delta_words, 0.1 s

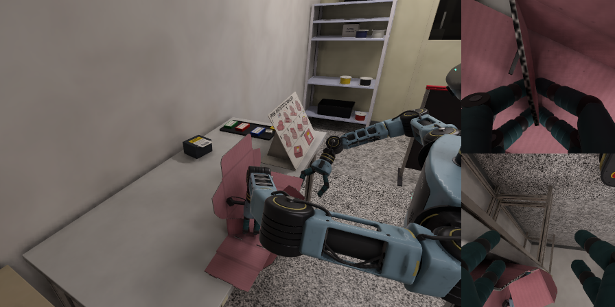R 313 682 908, -55 68 -49, 76 17 -62, 76, tips 19 -47 131, 19 46 131, -19 46 132, -19 -46 131. L 36 662 658, -12 99 1, 10 0 99, 0, tips 19 2 128, 19 -10 128, -19 -6 130, -19 3 130. Base. Camera 1501, -2 48 88, 100 5 0

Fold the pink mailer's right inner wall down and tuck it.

R left 14 up 59 near 19 tipaway 10 cw 1 tipright 3 open 2t500499500i500501500m500501500r500497500 L left 1 down 14 away 1 tipaway 0t500485491i500525486m500531480r500471479 B500500500
